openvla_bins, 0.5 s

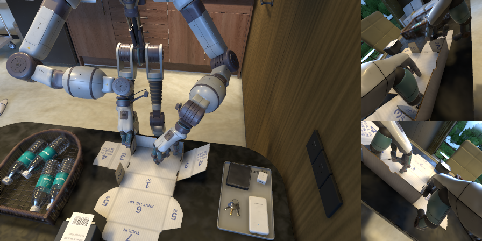R -232 95 1159, 0 76 65, -1 65 -76, 27, tips 24 25 133, 25 91 136, 8 54 93. L -65 161 1108, 0 71 70, 84 -38 39, 46, tips 21 -12 154, 21 -102 154, 8 -54 91. Base. Camera 910, 0 -72 -70

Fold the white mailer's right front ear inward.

153 131 124 160 94 101 58 128 128 128 128 128 128 128 128 128 128 128 128 128 128 128 101 128 128 128 128 128 128 128 128 128 128 128 128
